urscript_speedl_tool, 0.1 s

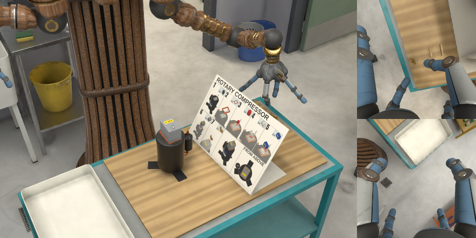R -681 915 1191, 19 96 -21, -80 3 -60, 195, tips 0 -110 179, 109 0 179, 0 109 179, -109 0 179. L 402 1228 1572, 8 99 -15, -50 -8 -86, 59, tips 0 40 179, 145 0 159, 0 -39 179, -144 0 159. Base. Camera 1359, 0 65 76, 100 1 0

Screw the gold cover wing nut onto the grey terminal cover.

speedl(in_tool([0.002, -0.003, 0.000, 0.00, 0.00, 0.00]), a=5) # right
rq_move(0) # right
set_thumb([0.000, 0.000, 0.000]) # right
set_index([0.000, 0.000, 0.000]) # right
set_middle([0.000, 0.000, 0.000]) # right
set_ring([0.000, 0.000, 0.000]) # right
speedl(in_tool([0.003, -0.028, 0.127, 0.19, -0.31, -0.01]), a=5) # left
rq_move(178) # left
set_thumb([0.000, 0.000, 0.000]) # left
set_index([0.000, 0.000, 0.000]) # left
set_middle([0.000, 0.000, 0.000]) # left
set_ring([0.000, 0.000, 0.000]) # left
set_base([0.000, 0.000, 0.00])
